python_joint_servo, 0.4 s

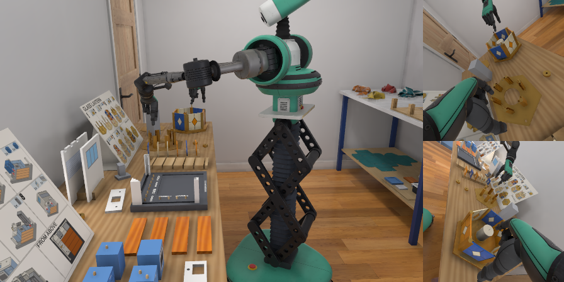R joints 78 46 -83 70 120 -64 -69, 555 -184 146, 4 7 -100, 15 99 7, 72, tips 16 -12 123, 15 106 124, 6 44 74, -10 41 66, -22 39 60. L joints 80 62 -87 82 114 -57 -51, 524 280 142, -2 0 -100, -47 88 1, 48, tips 15 -1 125, 15 -86 125, 6 -44 74, -10 -40 66, -21 -39 60. Torso joints 372. Base. Camera -431 1528 513, 45 -85 -30, -89 -46 -2
right.servo_j([1.362, 0.795, -1.447, 1.219, 2.086, -1.112, -1.196])
right.gripper.move(0.072)
right.move_thumb(0.016, -0.012, 0.123)
right.move_index(0.015, 0.106, 0.124)
right.move_middle(0.006, 0.044, 0.074)
right.move_ring(-0.010, 0.041, 0.066)
right.move_little(-0.022, 0.039, 0.060)
left.servo_j([1.394, 1.082, -1.522, 1.438, 1.994, -0.992, -0.897])
left.gripper.move(0.048)
left.move_thumb(0.015, -0.001, 0.125)
left.move_index(0.015, -0.086, 0.125)
left.move_middle(0.006, -0.044, 0.074)
left.move_ring(-0.010, -0.040, 0.066)
left.move_little(-0.021, -0.039, 0.060)
torso.move(0.372)
base.move(0.000, 0.000, 0.000)

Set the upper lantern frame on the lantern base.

right.servo_j([1.365, 0.797, -1.447, 1.222, 2.085, -1.113, -1.194])
right.move_thumb(0.016, -0.012, 0.124)
right.move_little(-0.021, 0.039, 0.060)
left.servo_j([1.349, 1.057, -1.586, 1.396, 2.030, -0.899, -0.972])
left.gripper.move(0.027)
left.move_thumb(0.015, -0.017, 0.125)
left.move_index(0.015, -0.073, 0.126)
left.move_middle(0.006, -0.043, 0.075)
left.move_ring(-0.010, -0.041, 0.066)
torso.move(0.371)
